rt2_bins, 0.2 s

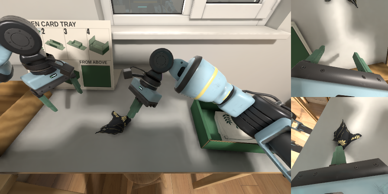R 475 51 823, -39 49 -78, 81 58 -4, 0. L 517 284 862, -1 -1 -100, -87 49 0, 90. Base. Head 0 46. Camera 241 0 1153, 70 0 -72, 0 -100 0

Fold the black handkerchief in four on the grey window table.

0 129 129 127 135 124 140 254 128 128 128 128 128 128 45 128 128 128 128 128
